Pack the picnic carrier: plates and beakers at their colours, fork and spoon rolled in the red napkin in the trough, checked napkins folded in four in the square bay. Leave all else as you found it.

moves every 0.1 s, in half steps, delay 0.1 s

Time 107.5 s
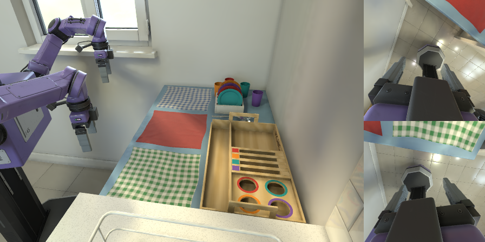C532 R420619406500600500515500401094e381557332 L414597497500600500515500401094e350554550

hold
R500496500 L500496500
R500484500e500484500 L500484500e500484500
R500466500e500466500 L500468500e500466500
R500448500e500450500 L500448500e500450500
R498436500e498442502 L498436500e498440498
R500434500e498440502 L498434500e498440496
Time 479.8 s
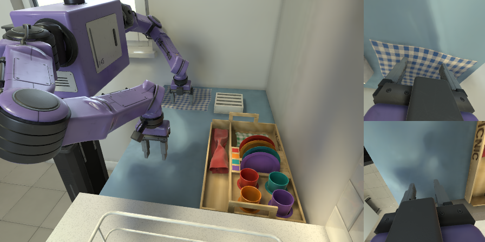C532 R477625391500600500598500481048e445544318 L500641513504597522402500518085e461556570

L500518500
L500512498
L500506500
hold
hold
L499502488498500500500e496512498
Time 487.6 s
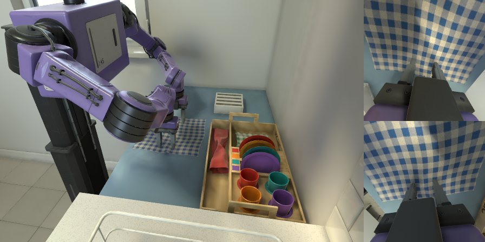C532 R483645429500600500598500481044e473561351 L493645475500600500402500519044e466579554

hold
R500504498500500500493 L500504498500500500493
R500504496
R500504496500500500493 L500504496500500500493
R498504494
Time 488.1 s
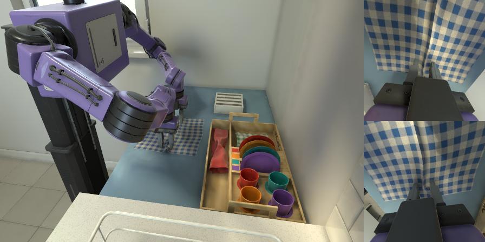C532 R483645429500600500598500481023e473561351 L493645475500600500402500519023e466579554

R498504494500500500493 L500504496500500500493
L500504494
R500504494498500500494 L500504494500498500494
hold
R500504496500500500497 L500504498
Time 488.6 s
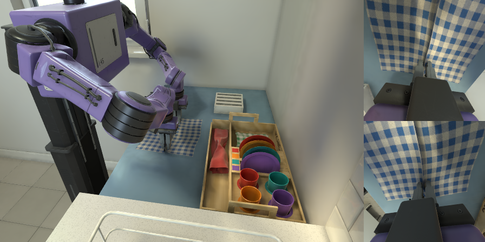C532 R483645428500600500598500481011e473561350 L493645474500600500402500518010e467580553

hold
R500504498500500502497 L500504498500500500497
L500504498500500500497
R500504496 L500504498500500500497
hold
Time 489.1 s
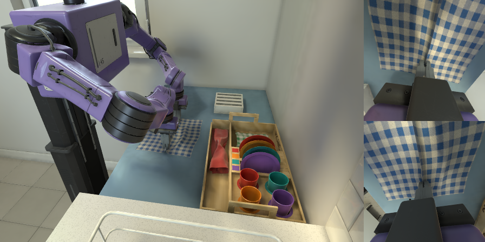C532 R483645428500600500598500481002e473561350 L493645474500600500402500518002e467580553

R500504496500500500497
hold
hold
R500504498498500500504 L500504498500500500504
hold
hold
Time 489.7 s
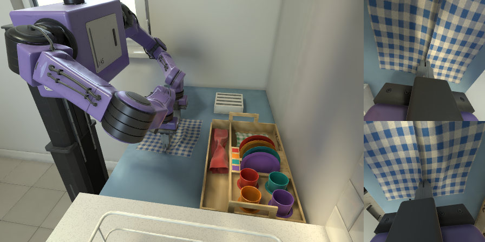C532 R483645428500600500598500481002e473561350 L493645474500600500402500518002e467580553

hold
hold
R500492496 L500492498
R500478494 L500478496e502500500
R502458490 L500458492e506496500
R500442490 L500442490e512492499
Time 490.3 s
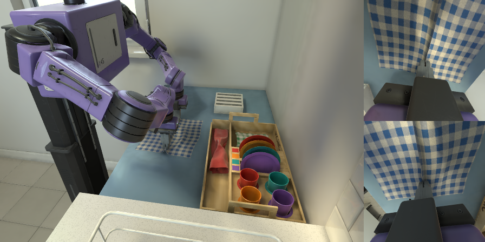C532 R483644428500600500598500481002e473560350 L493644474500600500402500518002e467580553

R501432488e499464478 L501432488e520488497
R503430486 L503430488e526488493
R507430482 L507428484e531488489
R511430479 L511428479e537488484
R517428473 L515428473e541488476
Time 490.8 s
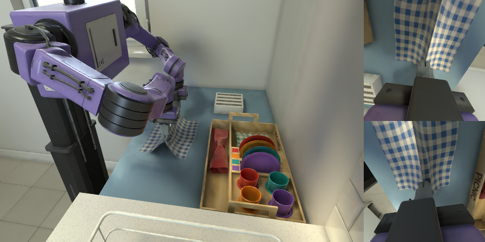C532 R484631425500600500598500481002e473553345 L494631471501600500402501518002e471578552

R522428469 L520430469e548488468
R526430463 L524432465e552486464
R532434461 L528434461e554484461
R540442458 L538440460e554482457
R550450456 L548450456e552484452
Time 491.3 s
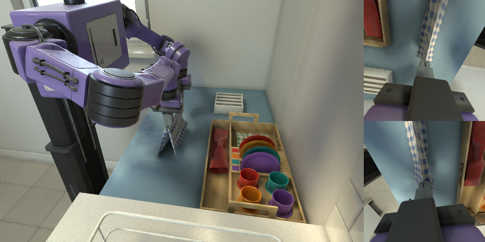C532 R488616419500600500598500481002e470544339 L498616465500600500402500518002e480575546

R560466455 L560466455e547490448
R570478453500500500500 L566478453e541496446
R574490454 L572488455e533500444
R576494456 L572494455e529502445
R566496461 L564496463e522502453
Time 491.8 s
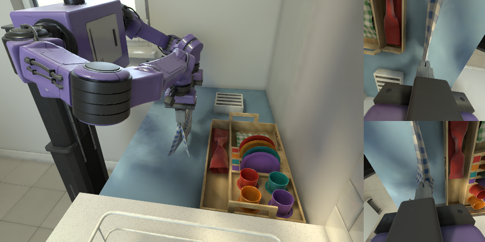C532 R500609410499600500598500481002e467540334 L510609456500600500402500518002e490573535

R551498470 L549498470
R531500481 L531498483
hold
L504500498
hold
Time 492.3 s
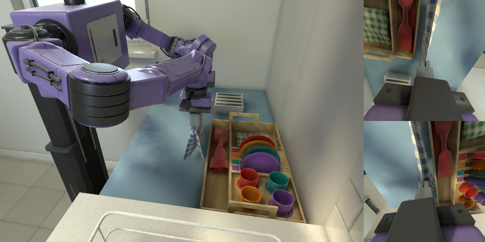C532 R510609404500600500598500481002e467540334 L519609450500600500402500518002e494573528

hold
hold
hold
hold
hold
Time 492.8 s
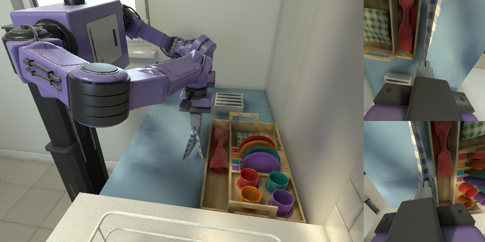C532 R510609404500600500598500481002e467540334 L519609450500600500402500518002e494573528

hold
hold
hold
hold
hold
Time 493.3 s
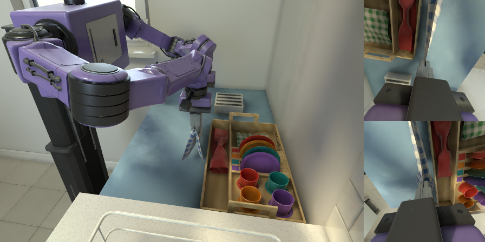C532 R510609404500600500598500481002e467540334 L519609450500600500402500518002e494573528

hold
hold
hold
hold
hold
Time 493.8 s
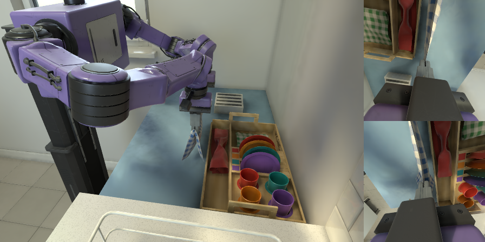C532 R510609404500600500598500481002e467540334 L519609450500600500402500518002e494573528

hold
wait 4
R494508500 L496508502
R488516501 L488518503
R476530505 L478530505
R466536506500500498500 L466538506498500498500e473528515
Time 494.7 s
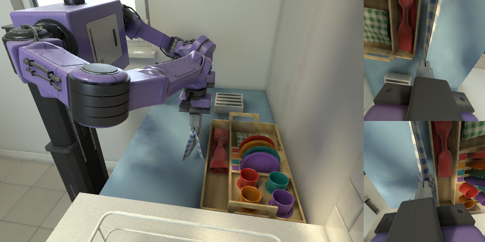C532 R510610404500600500598500481002e466541334 L519610450500600500402500518002e493574528

R456536508498500492500 L456536508498500492500e467530520
R449530510499500488500 L447532511497500488500e463530526
R443526511497500484500 L441524511497500486500e464524530
R439524511497500484500 L439524513497500484500e466520530
R439524511497500484500 L441524511499500484500e465520528
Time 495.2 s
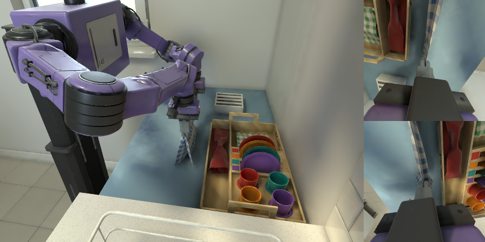C532 R501617406505600499598495481002e464543332 L510617452506600498402506518002e487579533

R441526511497500484500 L443528511499500484500e465520526
R445532511497500486500 L445532511499500484500e461520526
R449538510497500486500 L447538509497500486500e461520526
R453542510497500486500 L451542510497500486500e459520524
R453546510497500484500 L456546508497502486500e459520522
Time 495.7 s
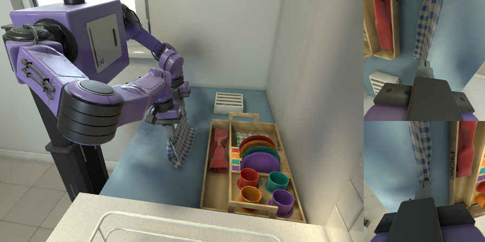C532 R490622408517599497597483481002e462547331 L498623454517598497403518518002e479583538

R456546508497500484500 L458546508497502484500
R456548508497500486500 L457546510497500484500
R458546508497500486500e497542512 L456544508497500486500
R458544508497500486500e497544514 L458544508499500488500
R460540508499500488500e495542514 L460542508499500488500
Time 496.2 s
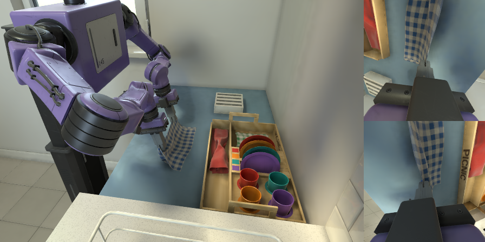C532 R481632410527596494594473482002e462554333 L489632456528596495406528518002e472586542

R462536508498500490500e495538514 L462538508498500490500
R464534506498500492500 L464534508498500490500
R464532506498500492500 L464532508498500492500
R468528506498500492500 L470528507498500494500
R476522505 L476522505498500494500
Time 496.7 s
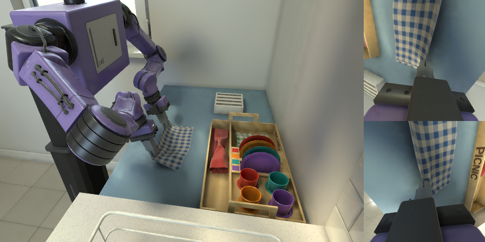C532 R473640411534594493592465482002e461562335 L482640457535594494408535517002e466588545

Le488506505
R494506502 L492506502
R498502500
hold
L500500500
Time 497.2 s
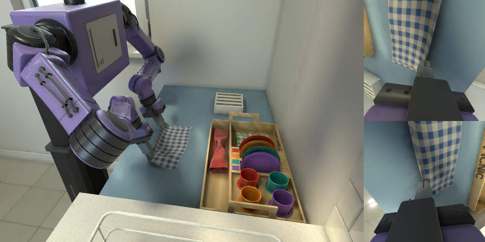C532 R470643412536593493591463482002e461565337 L478643458537593493409538517002e464588546

hold
R500500500500500500510 L500500500500500500510
R500498500500500500505 L500500500500500500505
R500498500500500500508 L500498500500500500511
R500496500 L500496500
R500492500500500500506 L500492500500500502510
